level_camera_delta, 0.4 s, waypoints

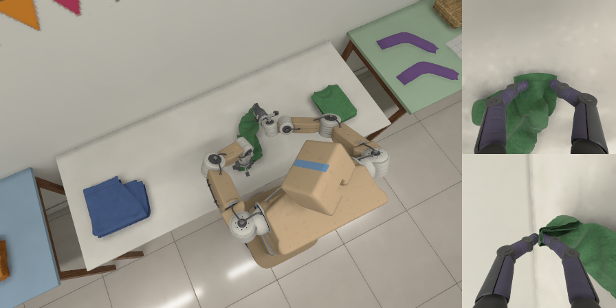R 102 1342 730, -27 58 77, 19 82 -54, 0, tips 0 -7 147, 0 8 148. L 37 1491 436, 0 100 1, -96 0 -27, 35, tips 0 26 146, 0 -25 147. Base. Camera 1512, -2 94 33, 100 2 0

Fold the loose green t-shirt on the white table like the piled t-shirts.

Rt500528483i500462475 L500503500500500500501t500500500i500500499 B500500500
